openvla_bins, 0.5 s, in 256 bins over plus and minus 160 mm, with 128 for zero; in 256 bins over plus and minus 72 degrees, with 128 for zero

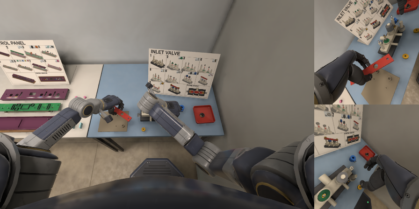R 69 41 732, -1 43 90, 96 -24 12, 42, tips 15 18 124, 24 75 125, 6 76 125, -10 40 66, -22 39 60. L -217 33 746, 0 47 88, -56 73 -39, 22, tips 14 -26 124, 24 -63 125, 6 -63 125, -10 -43 56, -22 -42 51. Base. Head 0 62. Camera 817, 0 -47 -88

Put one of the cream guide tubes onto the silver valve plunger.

129 123 133 132 132 138 113 128 128 128 128 128 128 128 128 128 128 128 128 128 128 128 128 128 128 128 128 128 20 128 128 128 128 128 128 128 128 128 128 128 128 128 128 128 128 128 128 128 128
